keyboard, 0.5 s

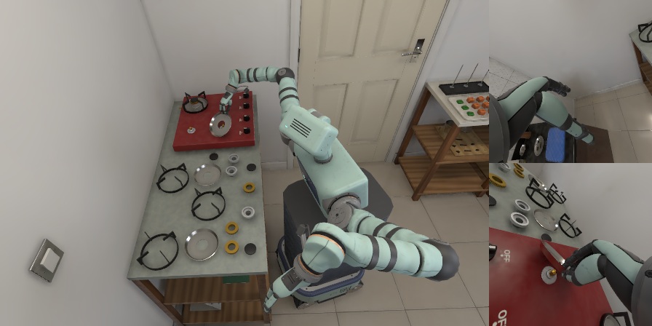R -193 965 1281, -9 99 -9, -70 -13 -71, 0, tips 12 34 103, 20 44 105, 3 44 105. L 27 733 233, 0 100 0, 86 0 51, 81, tips 13 10 103, 18 -89 104, 3 -90 105. Base. Camera 1118, -7 73 68, 100 9 0

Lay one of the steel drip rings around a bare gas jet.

R> d21 f58 w22 thumb -1 1 0 middle 0 2 1
